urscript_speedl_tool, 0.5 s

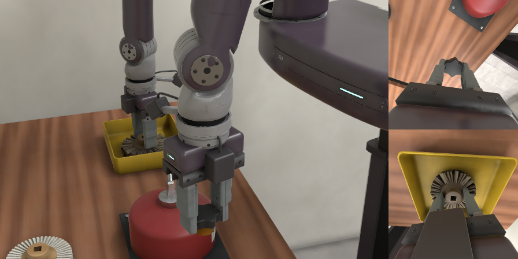R -128 636 1180, 1 100 0, -49 0 87, 49. L 4 462 632, -1 100 0, 84 0 54, 40. Base. Camera 674, -1 46 89, 100 2 0

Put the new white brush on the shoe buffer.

speedl(in_tool([0.000, -0.003, -0.057, 0.01, 0.00, 0.00]), a=5) # right
rq_move(64) # right
speedl(in_tool([0.000, 0.000, 0.000, 0.00, 0.00, 0.00]), a=5) # left
rq_move(174) # left
set_base([0.000, 0.000, 0.000])
